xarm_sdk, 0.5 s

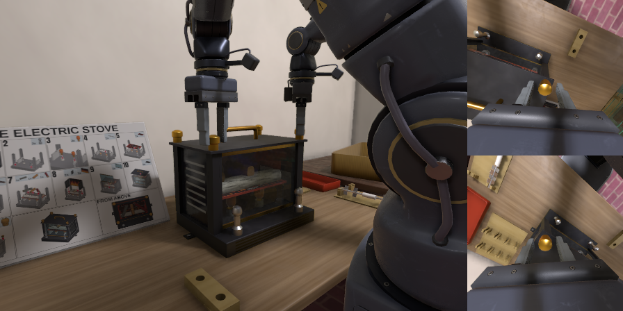R 461 -110 246, 0 0 -100, -63 78 0, 45. L 463 172 246, 0 0 -100, -25 97 0, 45. Base. Camera -1 492 311, 77 -62 -18, -63 -78 -1
right.set_servo_cartesian([461.0, -110.3, 246.1, 179.8, 0.2, -140.9])
right.set_gripper_position(349)
left.set_servo_cartesian([462.8, 172.3, 246.0, -180.0, -0.3, -165.3])
left.set_gripper_position(350)
base.move(0.0, 0.0, 0.0)

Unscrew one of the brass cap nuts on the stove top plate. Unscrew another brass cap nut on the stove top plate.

right.set_servo_cartesian([461.0, -109.8, 245.0, 179.8, 0.1, -140.9])
right.set_gripper_position(1)
left.set_servo_cartesian([462.9, 172.4, 245.3, -179.9, -0.4, -165.3])
left.set_gripper_position(0)
